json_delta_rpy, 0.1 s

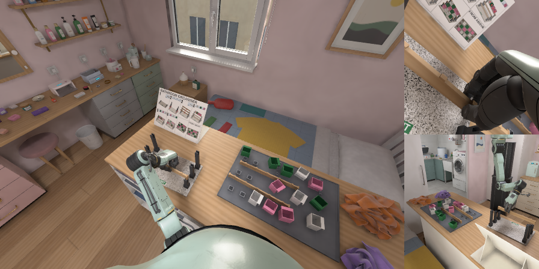R 476 349 151, 1 -18 -98, 99 -14 4, 2, tips 19 45 148, 31 66 149, 8 66 149, -14 52 67. Base. Camera 104 28 904, 64 24 -73, 35 -94 0

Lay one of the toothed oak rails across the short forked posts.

{"arm": {"position": {"x": -0.2, "y": 0.1, "z": -1.8}, "rotation": {"roll": 0.4, "pitch": 0.2, "yaw": 1.0}, "grip": 0.00}}
